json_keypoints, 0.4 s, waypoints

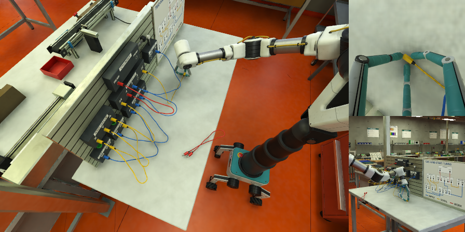R 669 -308 18, 0 -34 -94, 0 94 -34, 20, tips 0 -17 199, 14 8 199, -14 8 199. Base. Camera 492 507 899, 14 -47 -87, -95 -31 2
{"arm": {"points": [670.1, -267.2, 130.4, 669.5, -327.2, 24.5, 669.5, -289.3, 10.7], "thumb": [0.0, -16.8, 199.2], "index": [14.4, 8.1, 199.3], "middle": [-14.2, 8.3, 199.1]}, "base": [0.0, 0.0, 0.000]}

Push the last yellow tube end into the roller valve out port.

{"arm": {"points": [669.5, -266.9, 123.9, 669.0, -328.3, 18.6, 669.1, -287.5, 3.7], "thumb": [0.0, -18.1, 199.6], "index": [16.1, 8.9, 199.9], "middle": [-15.7, 9.4, 199.7]}}
